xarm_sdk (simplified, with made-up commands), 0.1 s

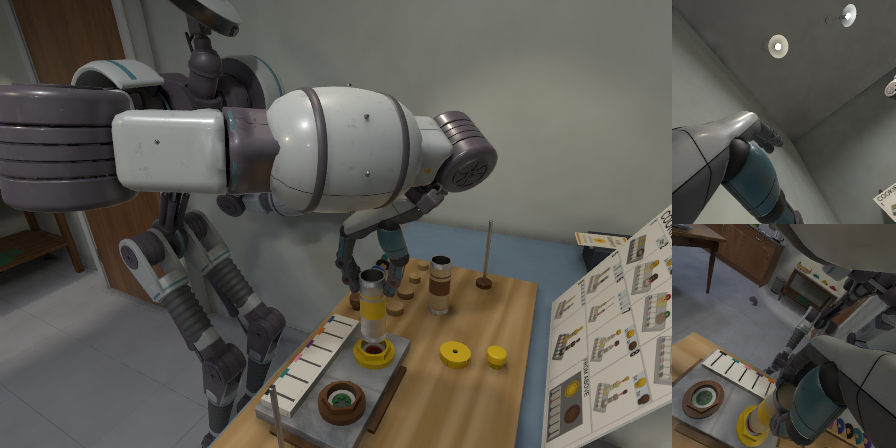R 646 -197 196, 0 -1 -100, -100 2 0, 35, tips 21 28 153, 34 84 155, 9 83 154. L 477 313 249, 100 -1 -2, -2 9 -100, 119, tips 21 14 152, 30 -130 154, 6 -130 154. Base. Camera 876 -690 543, -47 79 -40, 87 49 -5
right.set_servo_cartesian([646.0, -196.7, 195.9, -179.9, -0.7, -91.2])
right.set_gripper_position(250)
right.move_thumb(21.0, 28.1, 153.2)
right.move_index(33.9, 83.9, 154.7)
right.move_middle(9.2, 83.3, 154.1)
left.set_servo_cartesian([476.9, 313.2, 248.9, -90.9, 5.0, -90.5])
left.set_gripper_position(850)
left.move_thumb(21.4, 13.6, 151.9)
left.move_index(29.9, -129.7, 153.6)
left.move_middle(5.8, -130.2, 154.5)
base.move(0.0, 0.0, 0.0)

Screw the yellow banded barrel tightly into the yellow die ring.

right.set_servo_cartesian([643.3, -192.8, 183.5, -180.2, -0.9, -89.6])
right.set_gripper_position(146)
right.move_thumb(23.7, 47.3, 149.2)
right.move_index(32.9, 73.3, 151.9)
right.move_middle(8.8, 76.0, 151.9)
left.set_servo_cartesian([477.0, 313.0, 248.9, -90.9, 5.0, -90.5])
left.move_thumb(21.4, 13.5, 151.9)
left.move_index(29.9, -129.6, 153.6)
left.move_middle(5.8, -130.1, 154.5)
